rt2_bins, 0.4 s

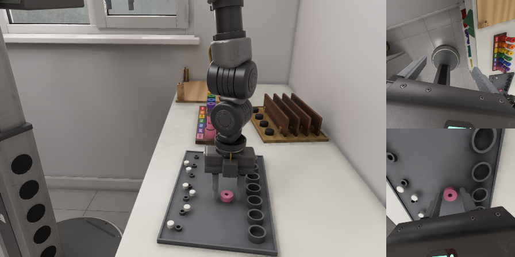R 55 -680 29, 0 0 -100, 47 -88 0, 45. L 457 10 418, 0 0 -100, 0 -100 0, 110. Camera -478 -911 473, 77 47 -42, 52 -85 0

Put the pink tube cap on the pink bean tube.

0 128 128 128 128 128 128 244 128 128 128 128 128 128 0
